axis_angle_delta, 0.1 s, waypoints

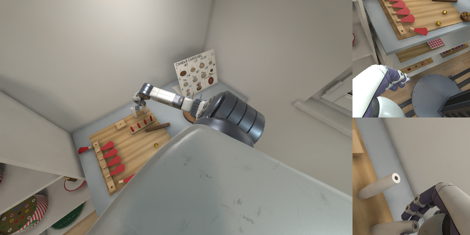R 598 -415 876, 4 -26 -97, 99 15 0, 17, tips 15 29 125, 24 60 126, 7 61 126, -10 40 66, -21 39 60. L 151 333 1006, -57 -37 -74, -79 49 37, 96, tips 15 12 123, 21 -106 124, 4 -106 125, -13 -107 122, -28 -104 102. Base. Head -58 55. Camera 88 -61 1521, 30 -49 -82, -85 -53 0

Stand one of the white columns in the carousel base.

right position: 0.0 0.0 0.0; rotation: 0.18 0.20 0.96 0.4; gripper: 0.2; thumb: 0.1 0.3 -0.1; index: 0.0 -0.2 0.0; middle: 0.0 -0.5 -0.1; little: 0.0 0.0 0.0
left position: 0.0 0.0 0.0; rotation: -0.74 -0.62 0.25 0.2
base: 0.0 -0.1 0.0
head: 0.1 0.0
